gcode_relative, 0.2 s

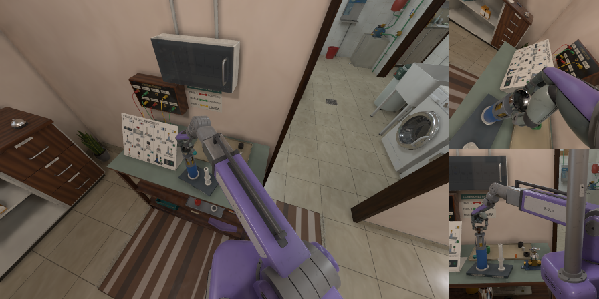R 540 412 267, 0 1 -100, 45 89 0, 31, tips 15 12 122, 15 78 123, 6 38 90, -9 33 82, -18 33 73. Base. Head 4 49. Camera 34 178 864, 65 4 -76, 7 -100 0

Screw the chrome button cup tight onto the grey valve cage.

G91 G1 X0.0 Y0.0 Z0.0 A0.0 B0.0 C0.0 S33.7
M100 (thumb) -7.3 -0.9 0.0
M100 (index) 6.8 0.3 0.1
